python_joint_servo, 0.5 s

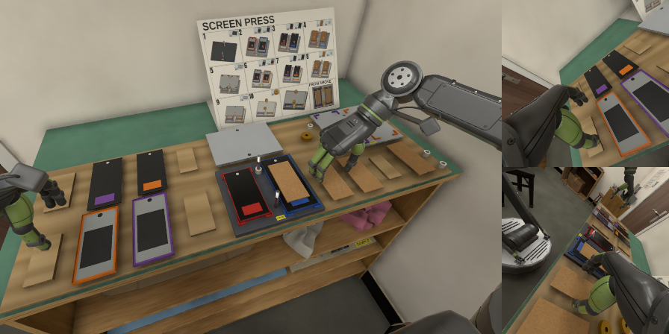R joints 76 75 -75 96 122 -79 -73, 405 -335 46, 0 1 -100, 0 100 1, 62, tips 15 8 124, 24 85 125, 7 86 125, -10 40 66, -21 39 60. L joints 103 66 -93 134 65 -79 70, 417 222 106, 0 0 -100, -100 0 0, 70, tips 15 -4 124, 24 -89 125, 7 -89 125, -10 -41 66, -22 -39 60. Torso joints 295. Base. Head -19 46. Camera 97 -27 465, 66 -22 -72, -32 -95 0
right.servo_j([1.327, 1.316, -1.315, 1.668, 2.138, -1.385, -1.281])
right.gripper.move(0.062)
right.move_thumb(0.015, 0.008, 0.124)
right.move_index(0.024, 0.085, 0.125)
right.move_middle(0.007, 0.086, 0.125)
right.move_ring(-0.010, 0.040, 0.066)
right.move_little(-0.021, 0.039, 0.060)
left.servo_j([1.796, 1.150, -1.626, 2.337, 1.135, -1.382, 1.230])
left.gripper.move(0.070)
left.move_thumb(0.015, -0.004, 0.124)
left.move_index(0.024, -0.089, 0.125)
left.move_middle(0.007, -0.089, 0.125)
left.move_ring(-0.010, -0.041, 0.066)
left.move_little(-0.022, -0.039, 0.060)
torso.move(0.295)
base.move(0.000, 0.000, 0.000)
head.move(-0.330, 0.801)

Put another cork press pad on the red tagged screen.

right.servo_j([1.315, 1.316, -1.318, 1.671, 2.134, -1.370, -1.289])
right.move_thumb(0.015, 0.009, 0.124)
right.move_middle(0.007, 0.085, 0.125)
right.move_ring(-0.010, 0.041, 0.065)
left.move_thumb(0.015, -0.005, 0.124)
left.move_little(-0.021, -0.039, 0.060)
